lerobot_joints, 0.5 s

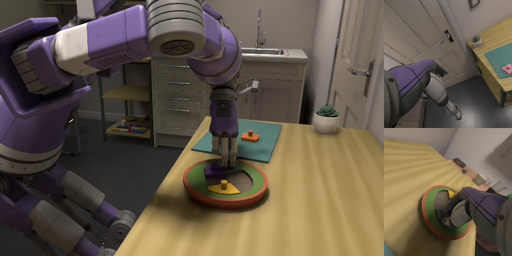R joints 145 21 -121 106 96 -100 169, 480 -141 46, 1 -1 -100, -2 -100 1, 8, tips 15 35 125, 24 58 126, 6 57 125, -10 41 62. L joints 111 93 -38 96 92 -91 4, 426 499 278, 0 0 -100, -100 0 0, 96, tips 15 12 123, 21 -106 124, 4 -106 125, -13 -107 122. Torso joints 299. Base. Camera 441 -824 381, -7 93 -35, 100 7 1
{"right_j1.pos": 145.2, "right_j2.pos": 20.9, "right_j3.pos": -121.0, "right_j4.pos": 105.6, "right_j5.pos": 95.5, "right_j6.pos": -99.9, "right_j7.pos": 168.8, "right_grip.pos": 8, "right_thumb_x.pos": 14.9, "right_thumb_y.pos": 34.9, "right_thumb_z.pos": 124.7, "right_index_x.pos": 23.7, "right_index_y.pos": 58.1, "right_index_z.pos": 125.7, "right_middle_x.pos": 6.1, "right_middle_y.pos": 57.4, "right_middle_z.pos": 125.4, "right_ring_x.pos": -10.1, "right_ring_y.pos": 41.2, "right_ring_z.pos": 62.0, "left_j1.pos": 111.2, "left_j2.pos": 92.9, "left_j3.pos": -38.1, "left_j4.pos": 95.9, "left_j5.pos": 92.4, "left_j6.pos": -91.3, "left_j7.pos": 4.1, "left_grip.pos": 100, "left_thumb_x.pos": 15.1, "left_thumb_y.pos": 12.0, "left_thumb_z.pos": 123.1, "left_index_x.pos": 21.1, "left_index_y.pos": -105.7, "left_index_z.pos": 124.2, "left_middle_x.pos": 4.0, "left_middle_y.pos": -106.2, "left_middle_z.pos": 125.3, "left_ring_x.pos": -12.5, "left_ring_y.pos": -106.9, "left_ring_z.pos": 121.5, "t1.pos": 298.6, "forward.pos": 0.0, "left.pos": 0.0, "turn_left.pos": 0.0}

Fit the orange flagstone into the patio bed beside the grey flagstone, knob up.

{"right_j1.pos": 147.5, "right_j2.pos": 21.0, "right_j3.pos": -120.0, "right_j4.pos": 106.0, "right_j5.pos": 97.0, "right_j6.pos": -101.2, "right_j7.pos": 167.2, "right_grip.pos": 30, "right_thumb_x.pos": 14.8, "right_thumb_y.pos": 25.3, "right_thumb_z.pos": 124.7, "right_index_x.pos": 23.7, "right_index_y.pos": 67.9, "right_index_z.pos": 125.6, "right_middle_x.pos": 6.1, "right_middle_y.pos": 68.2, "right_middle_z.pos": 125.4, "right_ring_x.pos": -10.1, "right_ring_y.pos": 40.7, "right_ring_z.pos": 64.5, "left_j1.pos": 111.2, "left_j2.pos": 92.9, "left_j3.pos": -38.1, "left_j4.pos": 95.8, "left_j5.pos": 92.4, "left_j6.pos": -91.4, "left_j7.pos": 4.0, "left_grip.pos": 100, "left_thumb_x.pos": 15.1, "left_thumb_y.pos": 12.0, "left_thumb_z.pos": 123.1, "left_index_x.pos": 21.1, "left_index_y.pos": -105.7, "left_index_z.pos": 124.2, "left_middle_x.pos": 4.0, "left_middle_y.pos": -106.2, "left_middle_z.pos": 125.3, "left_ring_x.pos": -12.5, "left_ring_y.pos": -106.9, "left_ring_z.pos": 121.5, "t1.pos": 298.4, "forward.pos": 0.0, "left.pos": 0.0, "turn_left.pos": 0.0}
